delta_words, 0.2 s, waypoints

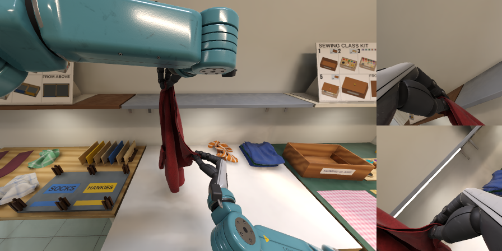R 30 283 324, -68 0 73, 73 0 68, 0, tips 16 41 125, 21 52 126, 4 48 125. L -68 66 395, -37 77 52, 43 64 -63, 0, tips 18 -44 125, 22 -53 126, 4 -44 124. Base. Head 0 28. Camera 1367, 0 46 89, 100 0 0

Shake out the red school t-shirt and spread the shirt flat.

R right 3 up 2 away 2 tipright 1t503534483i498477489m501490494 L left 2 away 1 cw 1t501470484i497523489m500507496
